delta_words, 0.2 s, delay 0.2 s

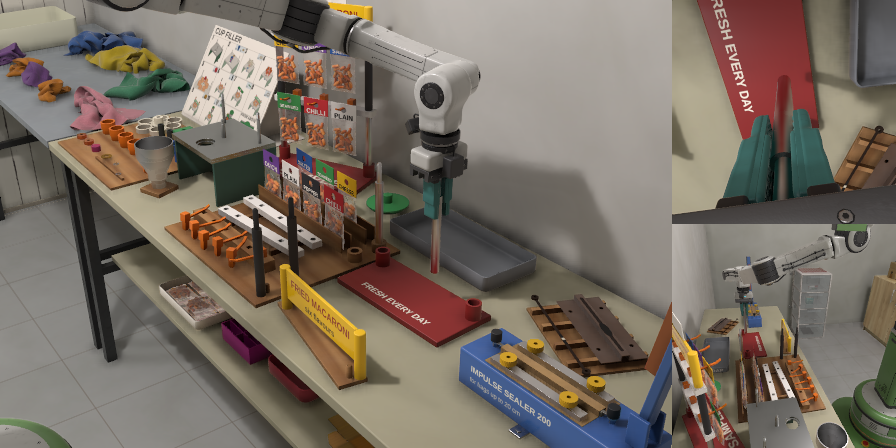R 169 681 1373, 0 100 0, 80 0 61, 16. Base. Camera 882, -1 46 89, 100 2 0

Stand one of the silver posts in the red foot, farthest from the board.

R right 57 down 5 near 61 tipaway 0 close 16 B500500500
